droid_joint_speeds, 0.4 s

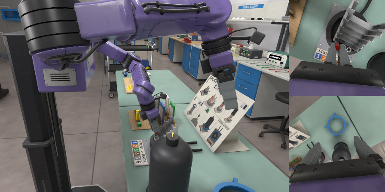R joints 143 72 45 104 63 95 19, 532 -416 395, 32 -12 -94, -35 -94 0, 94. L joints 62 1 85 89 10 109 72, 410 -91 103, 29 9 -95, 29 -96 0, 12. Torso joints 839. Base. Camera 250 -860 583, 13 92 -38, 99 -13 2

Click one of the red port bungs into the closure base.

[0.00, 0.00, 0.00, 0.00, 0.00, 0.00, 0.00, 0.00, -0.05, -0.01, -0.02, -0.05, -0.02, -0.06, 0.02, 1.00, 0.000, 0.000, 0.000, 0.000]
